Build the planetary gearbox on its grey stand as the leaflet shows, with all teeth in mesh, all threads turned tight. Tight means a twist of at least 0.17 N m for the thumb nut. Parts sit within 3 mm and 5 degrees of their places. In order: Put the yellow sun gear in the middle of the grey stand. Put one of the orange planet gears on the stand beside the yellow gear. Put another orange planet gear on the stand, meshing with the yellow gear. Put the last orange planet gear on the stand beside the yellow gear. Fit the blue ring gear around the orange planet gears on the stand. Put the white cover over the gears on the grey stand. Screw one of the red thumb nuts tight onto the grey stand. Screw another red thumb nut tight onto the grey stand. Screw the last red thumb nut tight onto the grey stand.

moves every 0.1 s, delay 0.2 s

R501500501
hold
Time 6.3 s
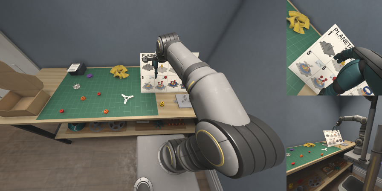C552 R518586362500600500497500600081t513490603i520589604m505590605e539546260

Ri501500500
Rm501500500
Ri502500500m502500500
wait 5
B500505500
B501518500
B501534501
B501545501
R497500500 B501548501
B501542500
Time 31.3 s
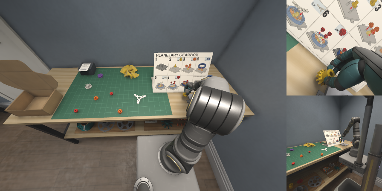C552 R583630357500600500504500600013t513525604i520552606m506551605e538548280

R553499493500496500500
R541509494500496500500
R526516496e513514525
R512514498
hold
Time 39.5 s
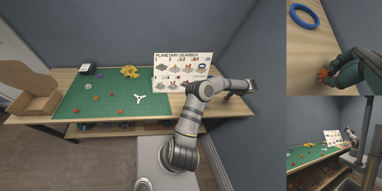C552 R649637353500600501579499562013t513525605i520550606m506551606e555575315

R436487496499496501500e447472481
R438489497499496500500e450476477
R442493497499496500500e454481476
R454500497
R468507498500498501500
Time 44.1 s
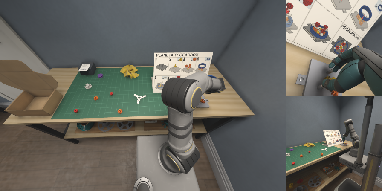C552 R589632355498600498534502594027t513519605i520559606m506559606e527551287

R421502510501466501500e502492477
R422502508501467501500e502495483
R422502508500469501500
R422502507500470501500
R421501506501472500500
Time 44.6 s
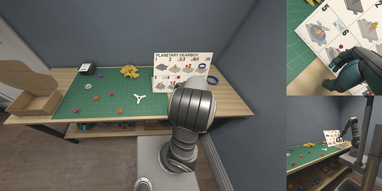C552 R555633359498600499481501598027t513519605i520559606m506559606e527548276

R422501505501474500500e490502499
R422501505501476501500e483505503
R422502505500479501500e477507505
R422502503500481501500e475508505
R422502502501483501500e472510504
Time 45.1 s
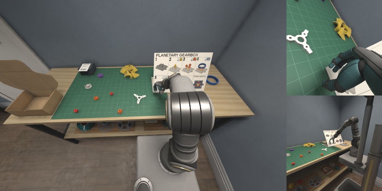C552 R520634362499600499443500582027t513519605i520559606m506559606e522549276

R422501502501485501500
R422502501501487501500
R422501500500489500500
R422501500500491500500e467519502
R422501499500493500500e465522501
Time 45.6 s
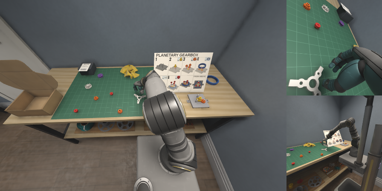C552 R485635363499600499425500566027t513519605i520559606m506559606e509555278

R422502498501494501500e466525501
R422502497501496501500e468527501
R423502497e469530502
R423501496e469534504
R423501496e471538507
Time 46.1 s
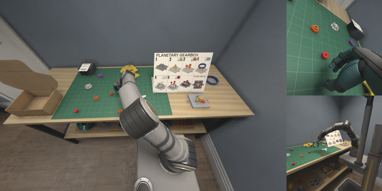C552 R450636362500600499419500559027t513519605i520559606m506559606e494566279

R425502496e473542511
R429503496501501500500
R443509496
R461514497
R479513499
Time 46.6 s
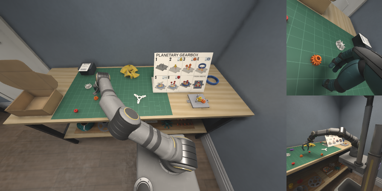C552 R417637361501600499419501559027t513519605i520559606m506559606e483585284

R491507500
hold
hold
hold
hold
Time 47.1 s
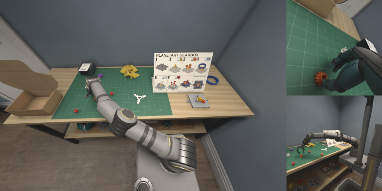C552 R409641360500600500420500559027t513519605i520559606m506559606e482590286

hold
R502498501
R503498501
hold
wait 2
R500508502
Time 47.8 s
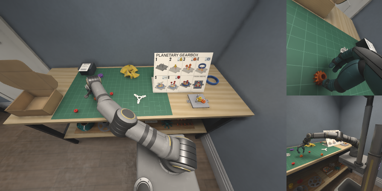C552 R409641360500600500420500559027t513519605i520559606m506559606e482589286

R499516503
R499520503
R499518502t500503500i500495500m500497500
R500512501t500505500i500493500m500494500
Rt500505500i500493500
Rt500505500i500493500m500494500
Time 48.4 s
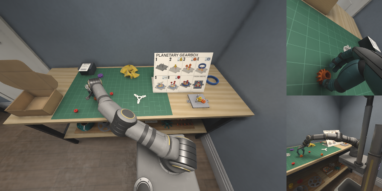C552 R409648361500600500420500559024t513521605i520557606m506557606e482593288

Rt500504500i500493500m500494500
Rt500499500i500498499m500494500
Rt500504499i500497499m500499499
Rt501508498i500496498m500499498
hold
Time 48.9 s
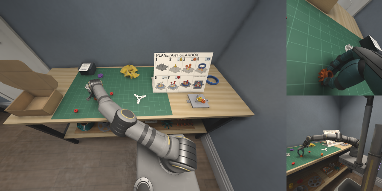C552 R409648361500600500420500559015t513523605i520550606m506550606e481593288

Rt501508498m499497499
R501500500i499496499
hold
hold
R503490501
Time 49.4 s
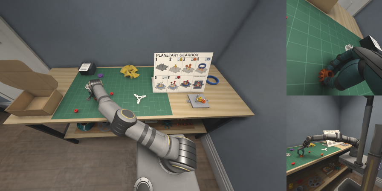C552 R409649361500600500420500559013t513525604i521550606m505551605e481593288

R509480503
R525475510500501500500
R542478515500502500500e509472492
R556484518500503500500e511468492
R562487517e514468493
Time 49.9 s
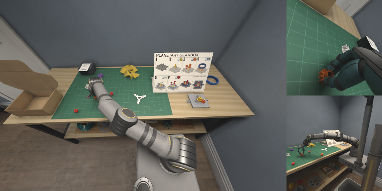C552 R414643363500600500420500560013t513525604i521550606m505551606e484586286

R564489515499502500500e518467495
R565489511499502500500e520468495
R566489507500503499500e522469494
R567489502500503499500e524469492
R566489498e526470491
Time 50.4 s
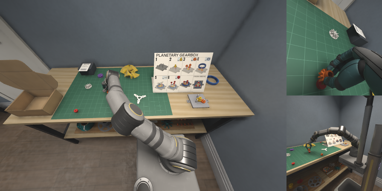C552 R441637369499600500422500563013t513525604i521550606m505551606e491572283

R566489494499502500500e528470490
R565489490500502500500e530471488
R565489486500503499500
R564489482500503499500
R562489479
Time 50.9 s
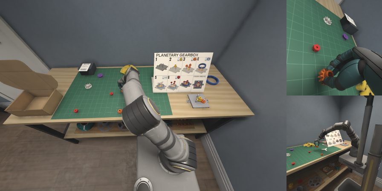C552 R469633367499600500424499566013t513525604i521550606m505551606e504558278

R560489476499502500500e550475480
R557489475499502499500
R548493476499502499500e547485480
R538496481499502499500e519494480
R529497484
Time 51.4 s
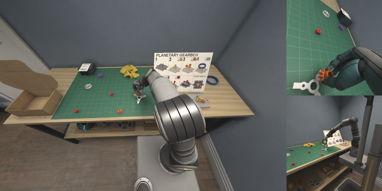C552 R496628357500600501427499568013t513525604i521550606m505551606e527547270

R520495489
hold
hold
R501499501
hold
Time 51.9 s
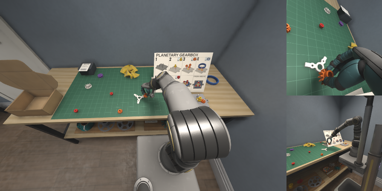C552 R506627351500600500428500569013t513525604i521550606m505551606e524547264

hold
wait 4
B500499500
B500491500
B500479500
B500466500
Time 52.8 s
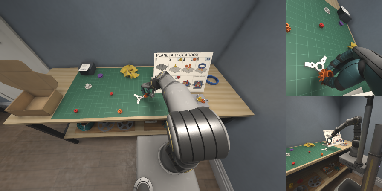C552 R506627351501600500428501569013t513525604i521550606m505551606e525547264

B500454500
R501500501500500501500 B501445500
B501440500
B501437500
B500436500
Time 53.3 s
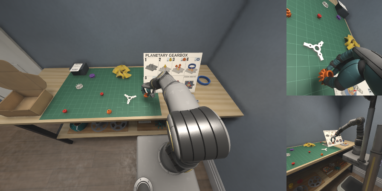C552 R506627351500600500428500569013t513525604i521550606m505551606e525547264

B500439500
B500445500
B501453500
B501464500
B500476500
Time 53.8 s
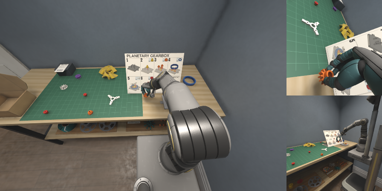C552 R505627351500600500428500569013t513525604i521550606m505551606e524547264

hold
hold
R498500500
hold
hold
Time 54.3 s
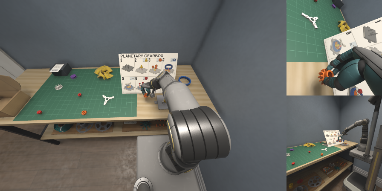C552 R505627351500600500428500569013t513525604i521550606m505551606e525547264

hold
hold
R510501511
R521502522499501500500
R536502531500502500500e572498533
R546501531e575504529
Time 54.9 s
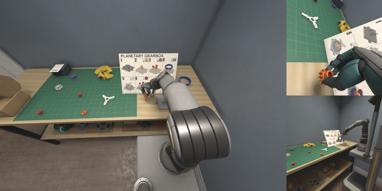C552 R507627353500600500428500569013t513525604i521550606m505551606e530546268

R554503516501502500500e548505512
R556505496e509500496
R548506476e456495486
R538506465500502500500
R524509468
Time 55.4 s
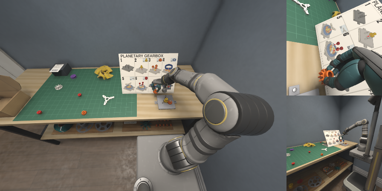C552 R528628359500600500430500571013t513525604i521550606m505551606e544546272

R515513478
R508514488
hold
R501504498
hold
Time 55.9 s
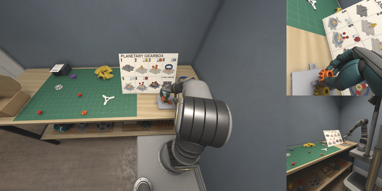C552 R537634348500600500431500572013t513525604i521550606m505551606e530547270

R500500500
hold
R501501501
R502503500500499501500
R503506500500498501500
R502509500
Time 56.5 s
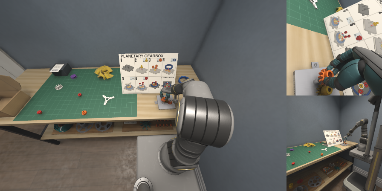C552 R537634348500600500431500572013t513525604i521550606m505551606e531547271

R501512501
R500515501
R501516500
R501516500
R500515501
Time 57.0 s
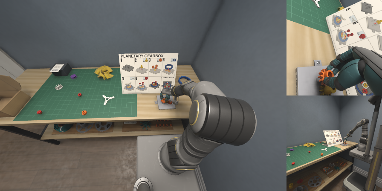C552 R537639348499600499430500571013t513525604i521550606m505551606e543546271

R500513501
R500509501
hold
hold
hold
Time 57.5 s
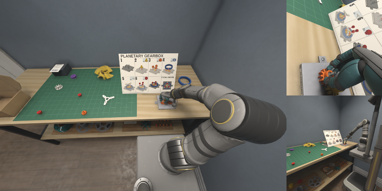C552 R537645348499600500429499571013t513525604i521550606m505551606e553548272

Rt500505499i499496499m500498499
Rt500501500i500499500m500499500
Rt500499500i500501500m500501500
Rt500499500i500502500m500502500
Rt500498500i500502500m500502500
Rt500498500i500503500m500503500
Rt500495500i500507500m500506500
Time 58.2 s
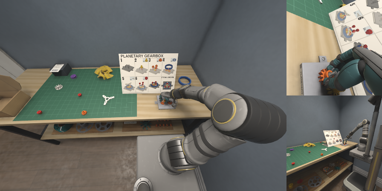C552 R537645348499600500430500571016t513523605i521552606m505552606e553548272

Rt500497500
Rt500499500
hold
R501490500t500501500
R500478500
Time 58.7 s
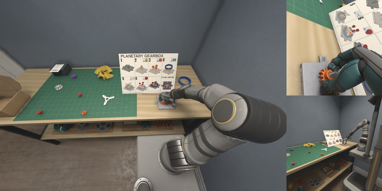C552 R537645348499600500430500571026t512520605i521558606m505558606e553548272

R489468502500497500500t500499500m500501500e426496498
R473466505500495500500t500499500
R455473509500492500500
R442485511500491501500
R435496511500490501500
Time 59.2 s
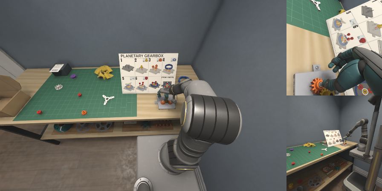C552 R530633349500600500426500568027t512519605i521559606m505559606e528547271

R433501510501490501500
R432502507501491500500e481505505
R431502505501491500500e472508505
R431502502500491500500e468511504
R431502500500491501500e469512503
